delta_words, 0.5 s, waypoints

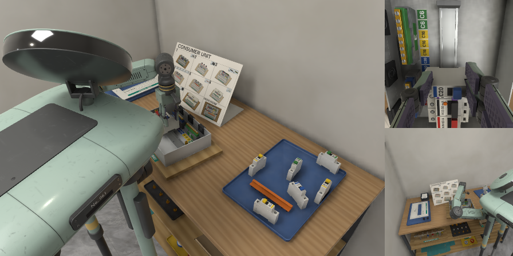R -118 698 931, 0 100 0, -84 0 -54, 44. Base. Camera 829, -2 63 78, 100 4 0

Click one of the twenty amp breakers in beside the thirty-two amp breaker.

R left 3 down 22 away 5 close 9 B500500500
